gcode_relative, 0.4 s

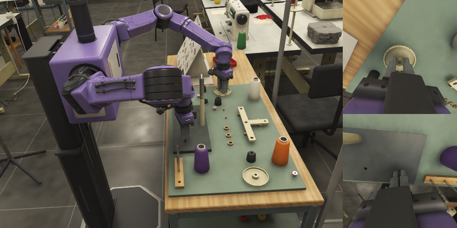R 369 -100 863, 0 0 -100, 23 -97 0, 7. L 588 285 831, 0 0 -100, 48 -88 0, 22. Base. Camera 343 -995 1589, -2 82 -57, 100 -3 -8

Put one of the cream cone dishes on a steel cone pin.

T1 G91 G1 X0.0 Y0.0 Z0.0 A0.0 B0.0 C0.0 S23.0
T2 G91 G1 X0.0 Y0.0 Z0.0 A0.0 B0.0 C0.0 S0.0
